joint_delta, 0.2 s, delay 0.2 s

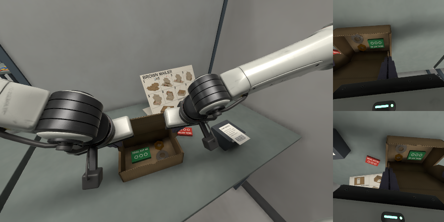R joints 135 39 -124 132 -100 64 96, 445 -149 956, 52 2 -85, 4 100 4, 2. L joints 139 17 -123 125 -91 59 110, 438 69 956, 52 2 -86, -11 99 -5, 2. Torso joints 291. Base. Camera 153 -25 1276, 77 -23 -59, -28 -96 0

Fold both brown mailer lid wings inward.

R483494466585352512612516 L499448478571376505673498 B500500500
